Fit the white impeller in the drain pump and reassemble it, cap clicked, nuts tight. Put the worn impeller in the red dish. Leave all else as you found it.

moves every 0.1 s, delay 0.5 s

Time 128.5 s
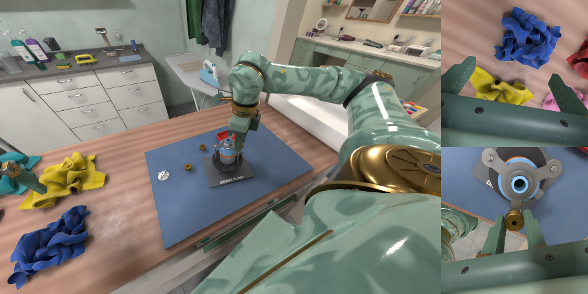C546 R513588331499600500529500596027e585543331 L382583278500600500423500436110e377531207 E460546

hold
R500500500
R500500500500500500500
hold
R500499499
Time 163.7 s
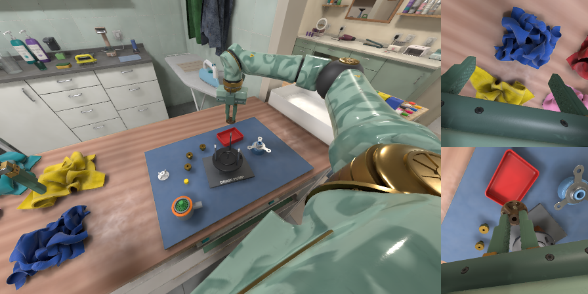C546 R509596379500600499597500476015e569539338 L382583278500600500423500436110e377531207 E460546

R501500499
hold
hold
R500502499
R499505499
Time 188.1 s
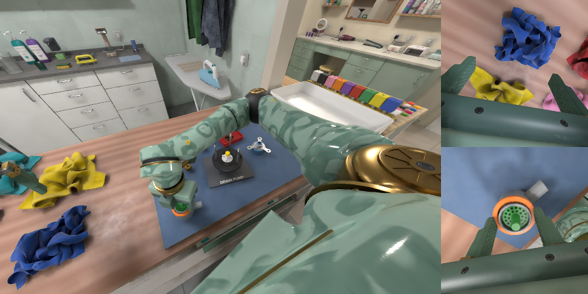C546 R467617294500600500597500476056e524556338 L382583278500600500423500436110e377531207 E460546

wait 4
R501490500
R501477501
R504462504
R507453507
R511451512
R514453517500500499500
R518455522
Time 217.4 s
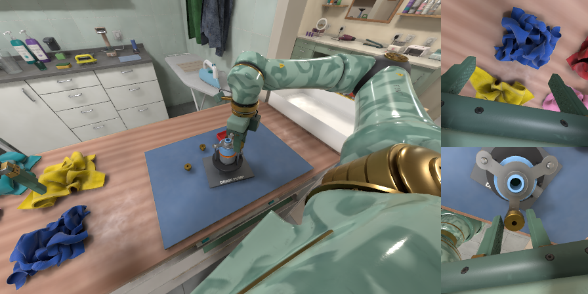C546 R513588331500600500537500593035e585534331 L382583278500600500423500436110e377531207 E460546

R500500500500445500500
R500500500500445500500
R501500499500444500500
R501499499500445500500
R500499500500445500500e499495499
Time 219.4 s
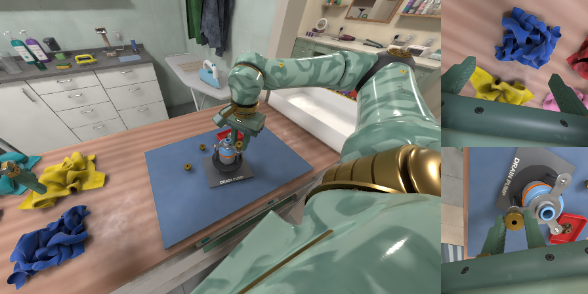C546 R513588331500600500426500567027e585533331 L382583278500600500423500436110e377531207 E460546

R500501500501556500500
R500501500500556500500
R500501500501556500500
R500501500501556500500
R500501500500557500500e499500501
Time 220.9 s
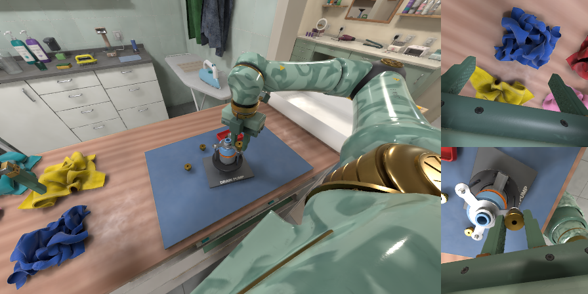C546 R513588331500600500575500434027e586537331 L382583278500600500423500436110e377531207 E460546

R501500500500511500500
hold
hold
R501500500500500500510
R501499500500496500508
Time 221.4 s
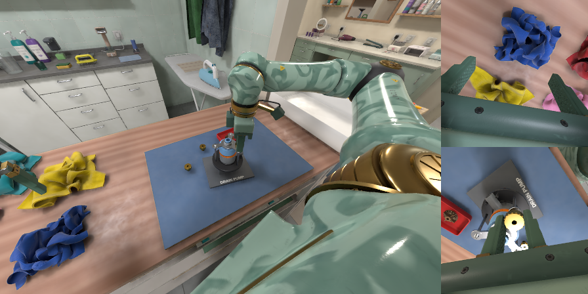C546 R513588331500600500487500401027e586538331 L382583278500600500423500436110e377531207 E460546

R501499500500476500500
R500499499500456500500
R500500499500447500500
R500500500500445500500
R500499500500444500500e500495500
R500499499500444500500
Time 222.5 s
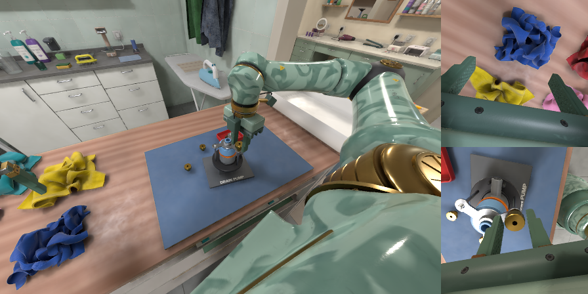C546 R513588331500600500571500429035e585537331 L382583278500600500423500436110e377531207 E460546

R500499500500444500500
R500499500500445500500
R500500500500445500500
R500500500500444500500
R500499499500444500500e501495499 Le500499500
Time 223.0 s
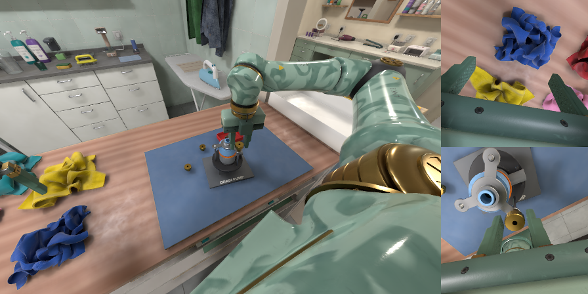C546 R513589331500600500597500525035e585537331 L382583279500600500423500436110e377531207 E460546

R501499499500445500500
R501500500499445500500
R501500500499445500500
R500500500500445500500
R500500499500444500500
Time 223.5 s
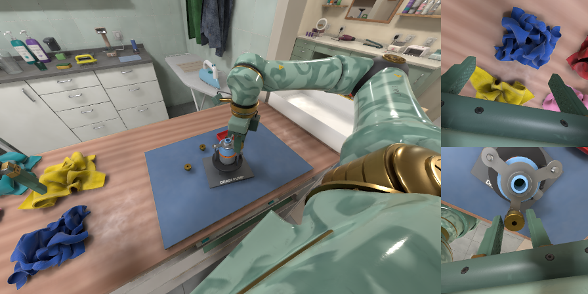C546 R513589331500600500527500596035e585535331 L382583278500600500423500436110e377531207 E460546

R500499499500445500500e499495500 Le500499500
R500499500500445500500
R500500500500445500500
R500500499500445500500
R500499499500448500465
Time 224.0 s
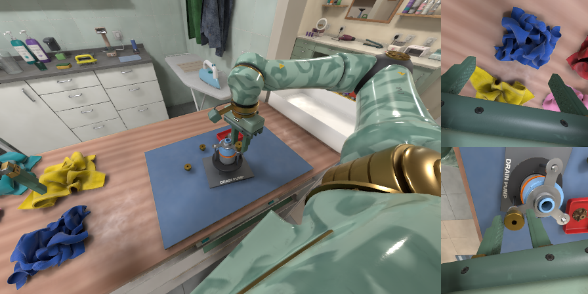C546 R513589331500600500431500573035e585534331 L382583278500600500423500436110e377531207 E460546

R501500500500467500500
R500501500500492500500
R500501500500522500500
R500501500500544500500e499499500
R500501500500554500500
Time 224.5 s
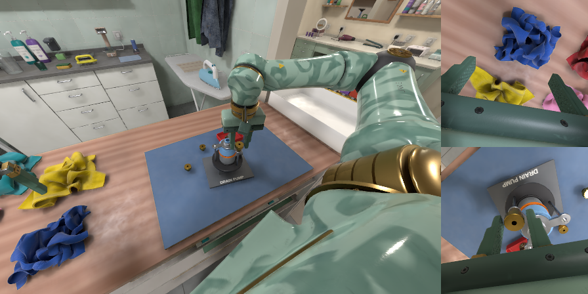C546 R513589331500600500403500478035e585532331 L382583279500600500423500436110e377531207 E460546

R500501500500557500500
R500501500500557500500
R500501500500556500500
R500501500500556500500
R500501500500556500500
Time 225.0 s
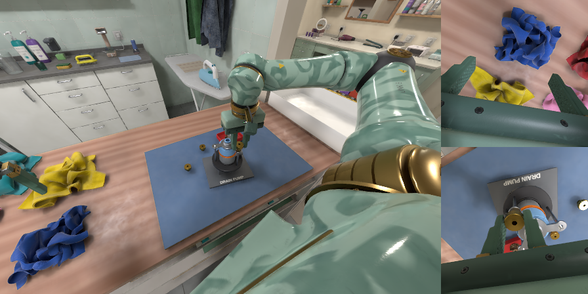C546 R513589331500600500402500481027e585532331 L382583279500600500423500436110e377531207 E460546

R500501500500557500500e500500500 Le500499500
R500501500500557500500
R500501500501556500500
R500501500501557500500
R500501500501557500500
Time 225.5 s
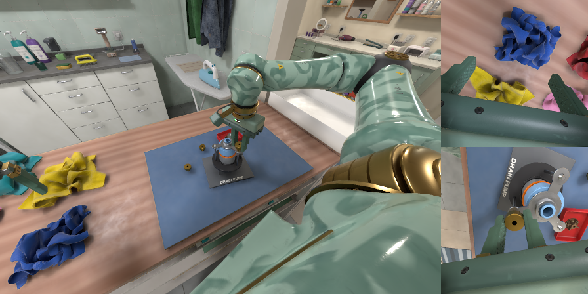C546 R513589331500600500434500575027e585534331 L382583279500600500423500436110e377531207 E460546

R500501500501556500500
R500501500501556500500
R500501500501557500500e500500501
R500501500501556500500
R500500500501556500500
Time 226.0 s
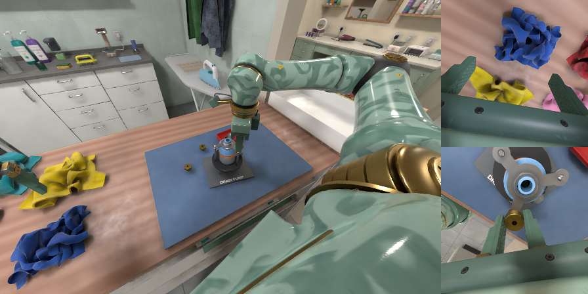C546 R513589331500600500531500595027e585535331 L382583279500600500423500436110e377531207 E460546

R500500500501557499500
R500500500501556499500
R500500500500556499500
R500500500500555500500e500501500
R500500500500555500500
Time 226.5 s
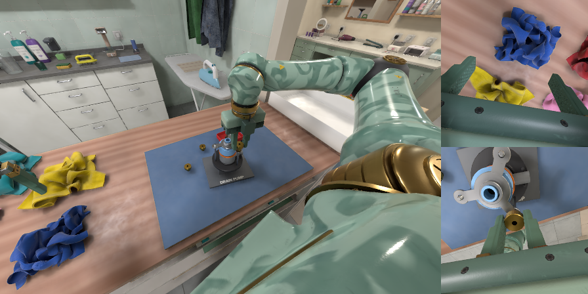C546 R513588331500600500598501522027e586536331 L382583278500600500423500436110e377530207 E460546

R500500500500556500500
R500500500500555500500
R500500500500551500500
R500500500500532500500
R500500500500512500500
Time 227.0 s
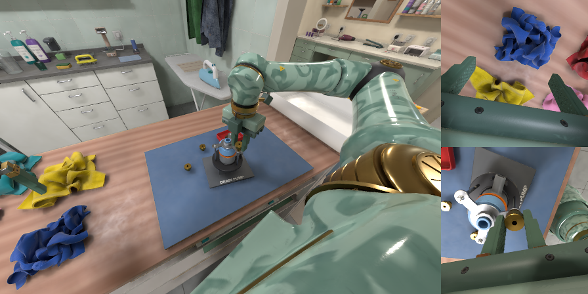C546 R513589331500600500568500426027e585538331 L382583278500600500423500436110e377531207 E460546

hold
hold
R500500500500500500510
R500499500500496500508
R500499500500477500500e501495500
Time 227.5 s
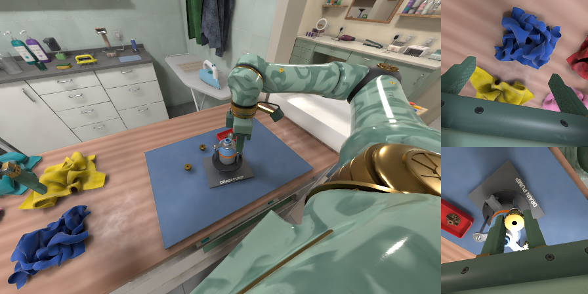C546 R513589331500600500485500401027e585539331 L382583279500600500423500436110e377531207 E460546

R500499499500456500500
R500499499500446500500
R501500499500445500500
R501500500500445500500
R500500500500445500500
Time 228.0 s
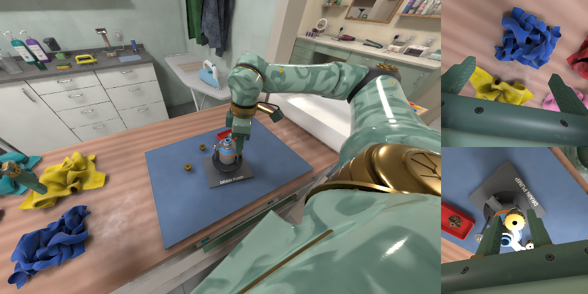C546 R513589331500600500485500401036e585539331 L382583279500600500423500436110e377531207 E460546

R500499500500445500500
R500499499500444500500e500495500
R500500499500444500500
R500500499500445500500
R501500500500445500500
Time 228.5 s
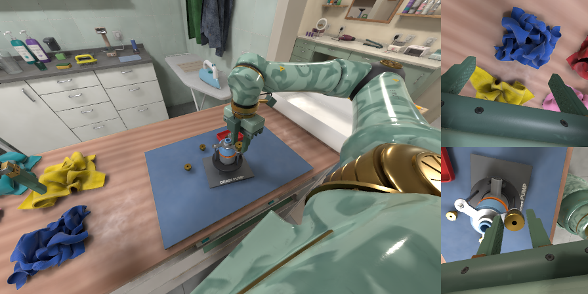C546 R513589331500600500571500429035e586538331 L382583278500600500423500436110e377530207 E460546

R501499500500444500500
R500499500500445500500e500495499 Le500499500
R500500499500445500500
R500500499500445500500
R501500500500445500500
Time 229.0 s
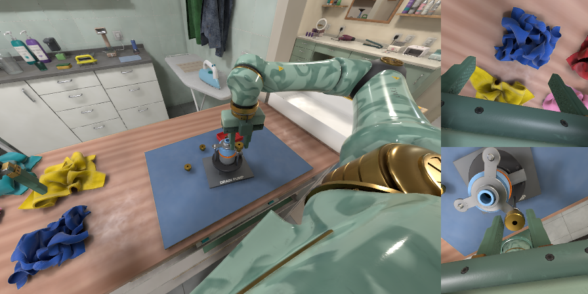C546 R513589331500600500597500525035e585536331 L382583279500600500423500436110e377531207 E460546

R500499500500445500500
R500499500500444500500
R500500499500444500500
R501500499499445500500e500495499 Le500499500
R501500500499445500500 Le499504499
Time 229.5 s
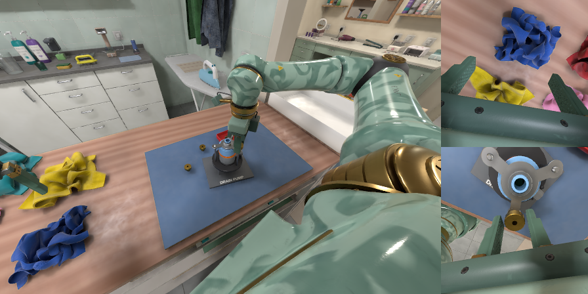C546 R513589331500600500528500596035e585535331 L382584279500600500423500436110e377531207 E460546

R500499500500445500500
R500499500500445500500e499496499
R500499500500448500465
R501500499500467500500
R500501499500492500500
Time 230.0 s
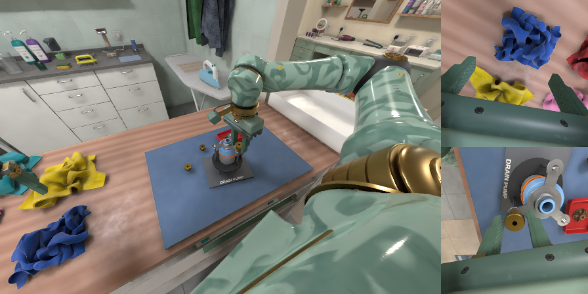C546 R513589331500600500431500572035e585534331 L382584279500600500423500436110e377530207 E460546

R500501499500522500500
R500501499500544500500
R500501499500554500500
R500501499500556500500
R500501499500557500500e499502500
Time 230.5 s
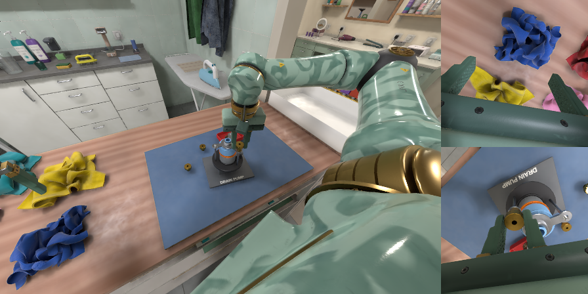C546 R513588331500600500400500491026e586532330 L382583278500600500423500436110e377531207 E460546

R500501499500557500500
R500501500500557500500
R500501500500557500500
R500501500501556500500
R500501500501557500500e499501501
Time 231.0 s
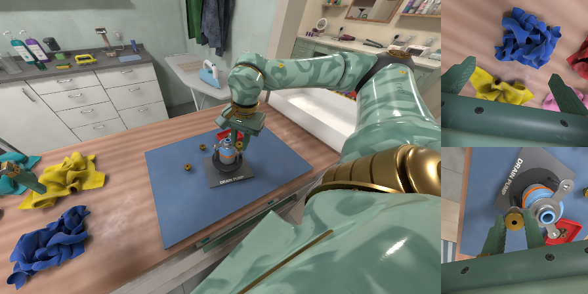C546 R513588331500600500419500559026e585533331 L382583278500600500423500436110e377531207 E460546

R500501500500557500500
R500501500500556500500
R500501500501556500500
R500501500500556499500
R500501500500556499500e499498502
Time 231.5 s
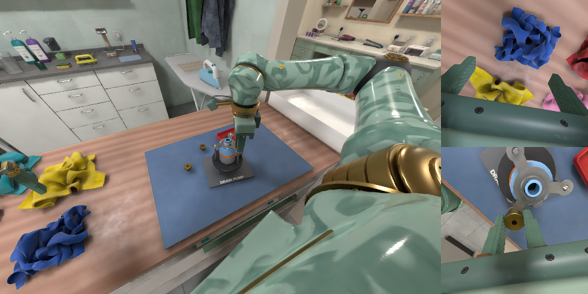C546 R513589331500600500510500599026e586535331 L382583278500600500423500436110e377531207 E460546

R500501500501556499500
R500501500500557499500
R500501500500557500500
R501501500500556499500
R501501500500555499500
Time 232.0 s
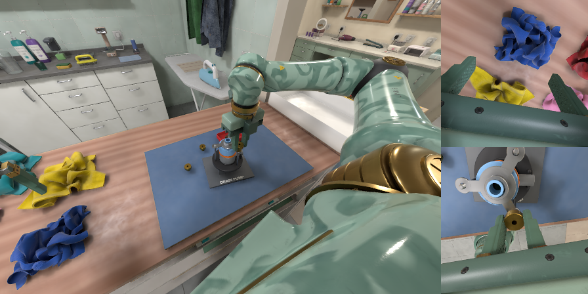C546 R513589331500600500591501541026e586536331 L382583278500600500423500436110e377531207 E460546

R501501500500556499500
R501501500500556500500
R501500500500556500500e500500500
R501500500500552499510
R501500500500533499509
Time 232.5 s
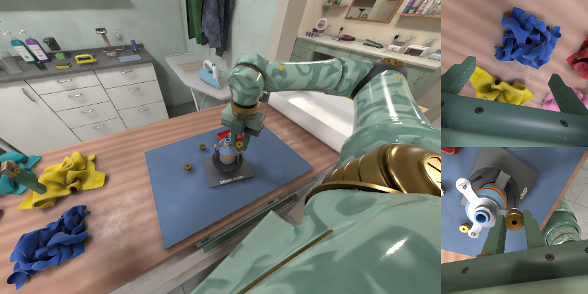C546 R513589331500600500582500442026e586537331 L382583278500600500423500436110e377531207 E460546

R501499500500509500500
R500499500500479500500
R500499499500456500500
R500500499500446500500
R500500500500444500500
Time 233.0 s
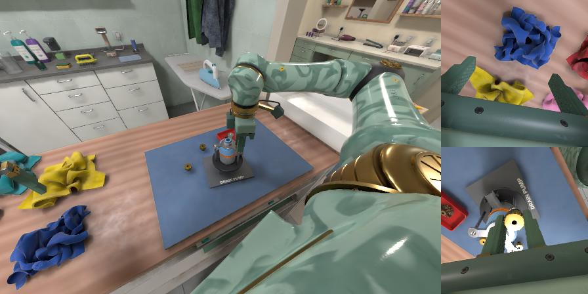C546 R513589331500600500494500400028e585538331 L382583278500600500423500436110e377531207 E460546

R500500500500444500500
R500499499500445500500e500494500
R500499499500445500500
R500499500500444500500
R501500500500445500500
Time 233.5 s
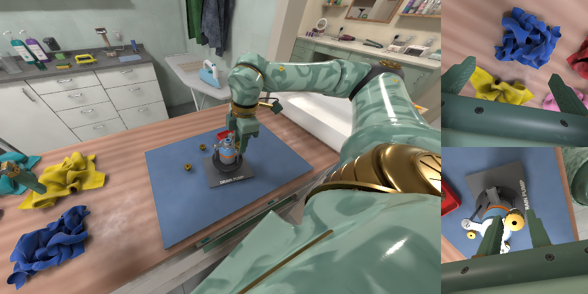C546 R513589331500600500536500407035e585538331 L382583278500600500423500436110e377531207 E460546

R501500500500445500500
R500500499500444500500
R500500499500444500500
R500499500500445500500e500495500
R500499500500445500500
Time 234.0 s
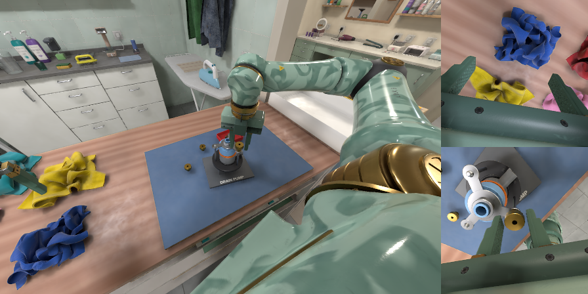C546 R513589331500600500599500484035e585536331 L382583278500600500423500436110e377531207 E460546

R501500499500445500500
R501500499500445500500
R500500500500444500500
R500500500500444500500
R500499500500445500500e499494500 Le499500500
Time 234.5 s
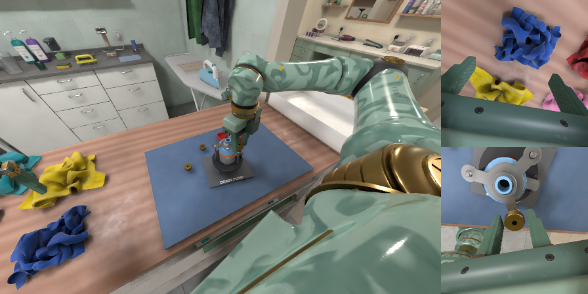C546 R513589331500600500564500577035e585536331 L382583278500600500423500436110e377531207 E460546

R500499500500445500500
R500499500500445500500
R501500499499445499500
R501500499500445499500
R500499500500449500500
